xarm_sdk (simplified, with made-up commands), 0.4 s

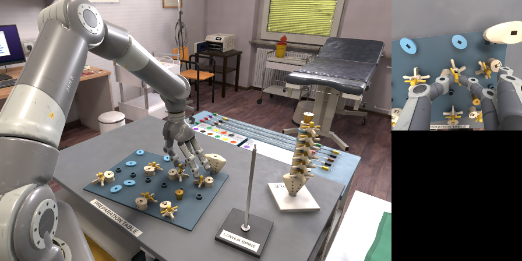R 570 335 852, 3 -6 -100, 33 -94 6, 7, tips 0 -17 176, 30 102 174, 0 14 178, -30 95 176. Base. Camera 111 -409 1405, 52 74 -43, 82 -57 1
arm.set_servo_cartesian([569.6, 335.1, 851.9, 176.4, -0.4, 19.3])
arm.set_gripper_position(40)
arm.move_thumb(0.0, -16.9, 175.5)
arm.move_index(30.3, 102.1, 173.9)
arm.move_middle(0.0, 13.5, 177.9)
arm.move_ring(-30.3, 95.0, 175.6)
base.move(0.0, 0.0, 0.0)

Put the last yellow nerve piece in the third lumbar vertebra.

arm.set_servo_cartesian([569.8, 334.7, 839.1, 176.4, -0.4, 19.8])
arm.set_gripper_position(0)
arm.move_thumb(0.0, -14.9, 174.5)
arm.move_index(30.3, 104.1, 172.9)
arm.move_middle(0.0, 10.5, 176.9)
arm.move_ring(-30.3, 95.1, 175.5)
base.move(0.1, 0.0, 0.0)
